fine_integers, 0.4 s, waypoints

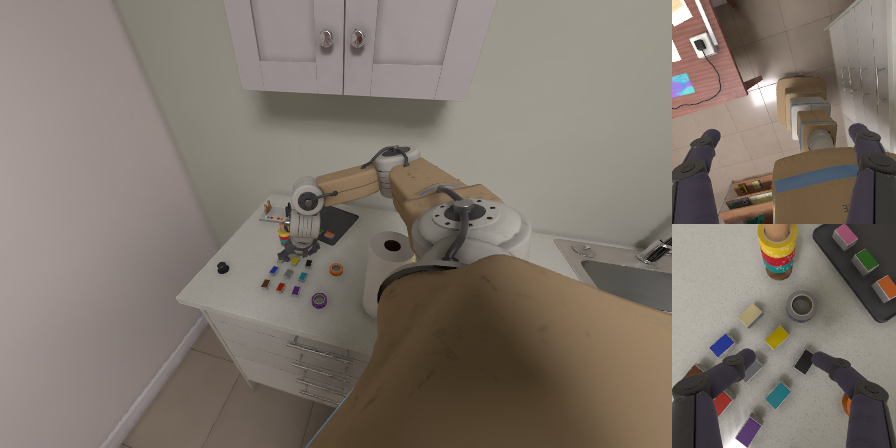R 419 -478 63, 38 -27 -89, -61 -80 -1, 57, tips 0 -37 146, 0 36 146. L 304 166 456, 0 0 -100, 0 -100 0, 126, tips 0 75 146, 0 -74 147. Base. Head -61 38. Camera 58 -77 611, 38 -68 -62, -87 -49 0
41858,-47845,6278,27670,-9383,6867,5686,0,-3708,14594,0,3638,14631,30392,16639,45564,31408,5,-39,12610,0,7455,14602,0,-7401,14657,0,0,0,-10581,6683

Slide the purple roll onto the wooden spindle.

29890,-40421,4763,27536,-10871,5144,5724,0,-3732,14597,0,3672,14635,30367,16643,45569,31400,5,-17,12610,0,7455,14602,0,-7401,14657,-3,0,3,-10556,6681
